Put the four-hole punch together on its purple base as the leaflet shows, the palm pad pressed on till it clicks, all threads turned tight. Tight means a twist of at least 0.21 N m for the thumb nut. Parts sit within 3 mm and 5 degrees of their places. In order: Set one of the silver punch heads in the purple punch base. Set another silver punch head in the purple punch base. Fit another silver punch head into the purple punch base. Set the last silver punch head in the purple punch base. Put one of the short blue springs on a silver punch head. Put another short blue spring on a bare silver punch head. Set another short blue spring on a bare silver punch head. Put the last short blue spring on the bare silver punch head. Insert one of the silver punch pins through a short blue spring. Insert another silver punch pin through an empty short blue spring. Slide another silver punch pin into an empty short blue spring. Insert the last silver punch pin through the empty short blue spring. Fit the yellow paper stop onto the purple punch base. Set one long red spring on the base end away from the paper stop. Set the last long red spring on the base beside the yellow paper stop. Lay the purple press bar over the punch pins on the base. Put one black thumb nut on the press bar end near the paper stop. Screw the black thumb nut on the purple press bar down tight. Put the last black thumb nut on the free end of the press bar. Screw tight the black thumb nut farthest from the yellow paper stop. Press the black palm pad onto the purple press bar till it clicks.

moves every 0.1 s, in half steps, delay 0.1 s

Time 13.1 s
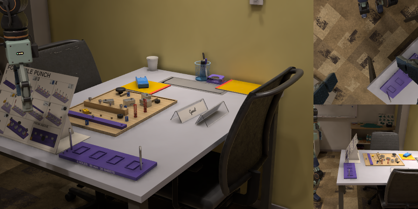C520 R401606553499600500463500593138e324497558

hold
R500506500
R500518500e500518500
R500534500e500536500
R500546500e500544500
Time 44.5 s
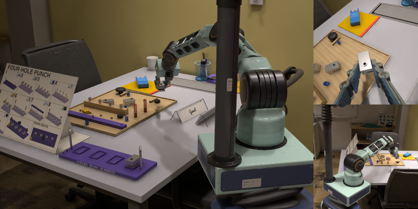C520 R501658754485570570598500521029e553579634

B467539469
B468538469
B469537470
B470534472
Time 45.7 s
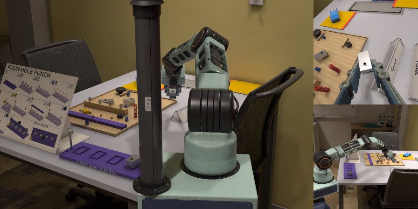C520 R512658726502570571600499498029e535579597

B493508494
hold
B499503499
B498508500
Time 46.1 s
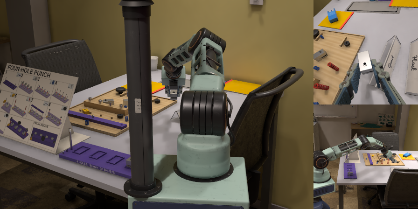C520 R513658723503570571600499496029e533579594

B495515500
B493522500
B492527500
B491531500
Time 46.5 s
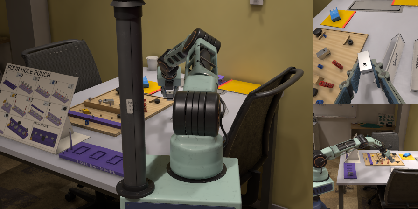C520 R507658723503570571600500496029e527579593

B490533500
B490533500
B490531500
B491529500
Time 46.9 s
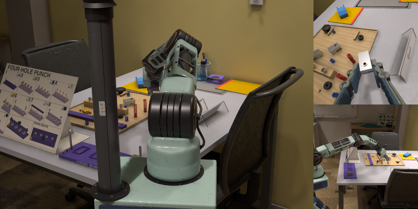C520 R492658720503570571600499496029e513579591

B493524499
B495517500
B497511500
hold
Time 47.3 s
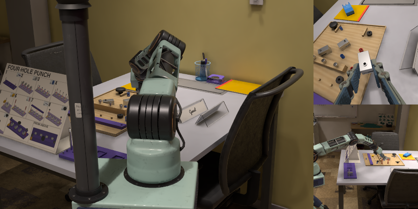C520 R482658719504570571600499496029e502579589

hold
hold
hold
R498498499
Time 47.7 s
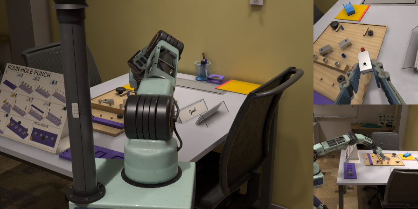C520 R481658718503570571600499496029e501579589

hold
hold
R490498479500504500500
R477500456500506500500
R461500429498510499500
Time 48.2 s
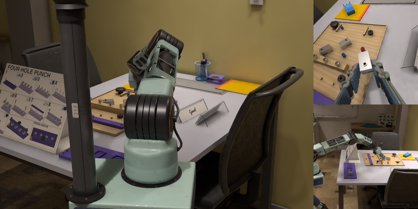C520 R480659717504570571600500494029e500577589

R455502408496514499500
R450504395497518501500e446420466
R447504388497518501500
R445506387497518501500
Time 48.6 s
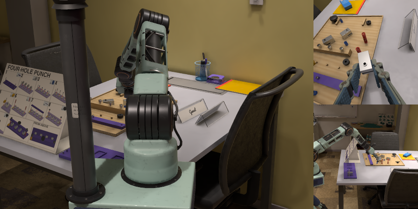C520 R471659698511571570599500485029e490559583

R445504387497520501500
R447504388498520499500
R447504388498518499500
R445504387498518499500
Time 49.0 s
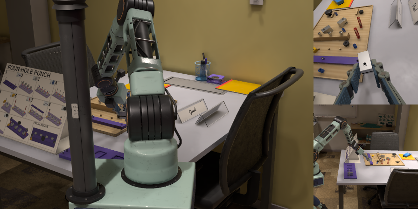C520 R460660674520571568596500472029e479548575

R446504390498518499500e459482478
R444506389501518498500
R447506388501520498500
R444506386501520498500
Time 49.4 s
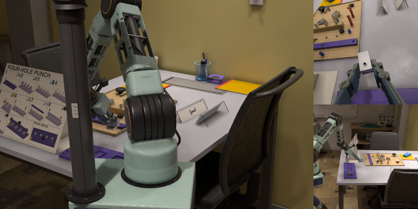C520 R449661650529571565591500459029e470543569

R446512390501518498500
R458536412501514498500
R471554438501510498500
R483554467
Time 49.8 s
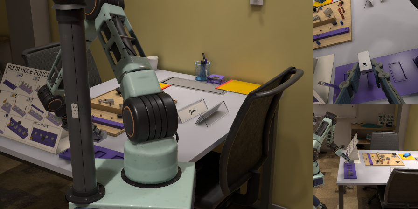C520 R438664628537569562586500448029e458544566

R493536488
R501516498
hold
R500500500
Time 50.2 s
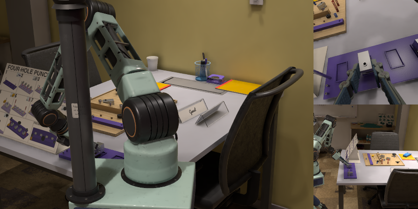C520 R436673624539569561584500446029e453550568

hold
R500500500501500498500
R502504501505500496500e493514507
R503510502507500493500
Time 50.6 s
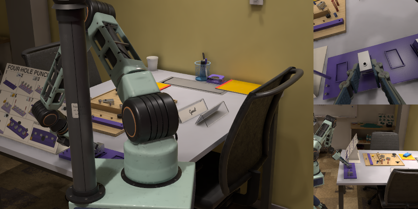C520 R436673624539569561584500446029e453550568

R503512502506500494500
R500508500
R499504497
R498502496
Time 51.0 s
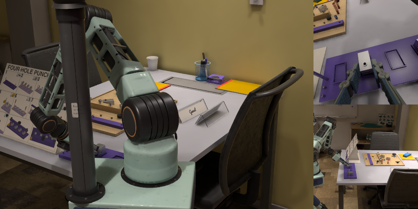C520 R437675624541565564584499446029e450554569

R498502496497500501500
R498502499493500503500
R500502500492500504500
R502502501495500504500
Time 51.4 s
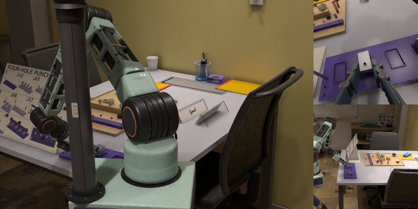C520 R436676624541567562584499446029e451554570

hold
hold
R500500500
hold
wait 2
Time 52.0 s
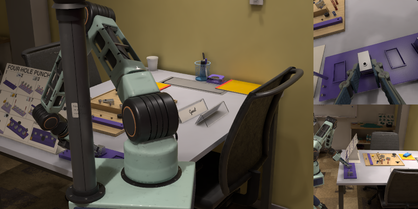C520 R437676624540569561584499446029e452553570

R500500500500500500513
hold
hold
hold
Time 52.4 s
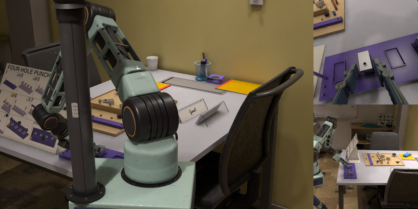C520 R437676624539569561584499446043e452553570

hold
R500482500
R502460501
R516438513497500501500
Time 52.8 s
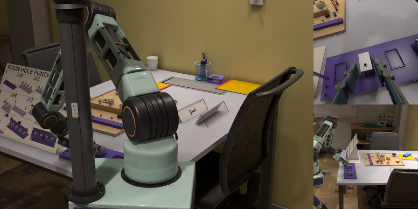C520 R437673624540569561584499446043e453552569

R533428529496502502500
R558446553494502506500
R581478570490502508500
R593496583490504508500
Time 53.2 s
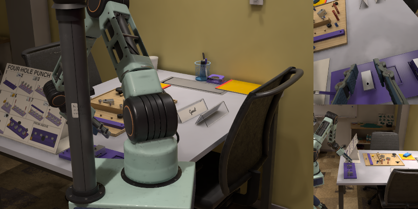C520 R446661632538572558584499446043e463541566

R595498585490504508500
R593500581491502506500e572506521
R596500583491502506500
R595500585490502508500
